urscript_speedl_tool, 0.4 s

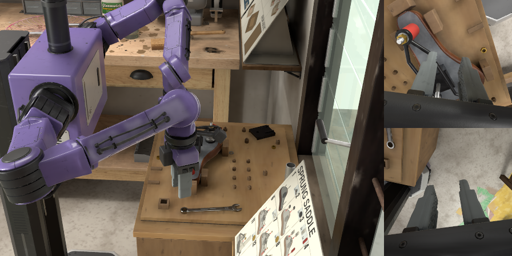R -19 755 955, 0 100 0, 36 0 -93, 34. L -42 845 1309, 1 100 0, -76 1 65, 33. Base. Camera 1793, 0 53 85, 100 -1 0

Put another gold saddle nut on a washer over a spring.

speedl(in_tool([0.000, 0.000, 0.000, 0.00, 0.00, 0.00]), a=5) # right
rq_move(164) # right
speedl(in_tool([-0.022, 0.152, 0.121, 0.00, 0.02, 0.20]), a=5) # left
rq_move(157) # left
set_base([0.000, 0.000, 0.000])
